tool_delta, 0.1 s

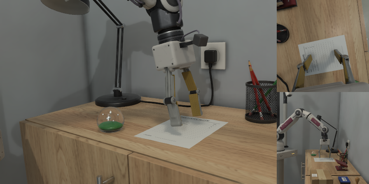R 109 192 680, 16 98 -13, -63 0 -78, 90. Camera 1090, -1 19 98, 100 5 0

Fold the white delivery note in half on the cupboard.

R496500520
